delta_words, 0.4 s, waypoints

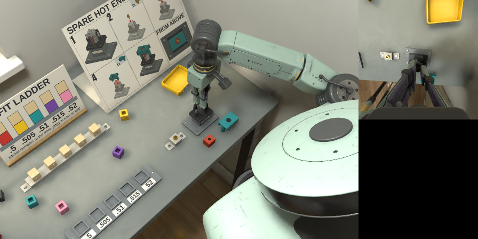R 68 1004 764, 0 100 0, 65 0 76, 10. Base. Camera 1919, 0 82 57, 100 0 0

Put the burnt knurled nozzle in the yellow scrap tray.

R up 4 away 1 ccw 7 tipleft 1 close 10 B500500500
